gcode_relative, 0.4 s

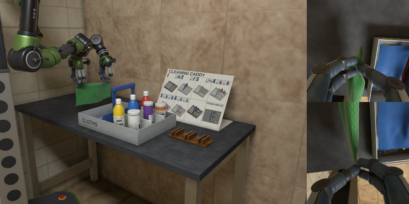R 266 -36 205, 1 -2 -100, 32 -95 3, 0, tips 0 -5 142, 12 8 145, -12 7 145. L 458 32 199, 1 1 -100, 32 -95 0, 0, tips 0 7 143, 12 -9 145, -12 -7 145. Base. Camera -120 -1447 489, 51 82 -26, 85 -53 0

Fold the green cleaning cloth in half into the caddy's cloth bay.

T1 G91 G1 X-1.3 Y-3.3 Z0.9
T2 G91 G1 X-1.8 Y-3.4 Z0.6 A-0.1 B0.3 C0.0 S0.2
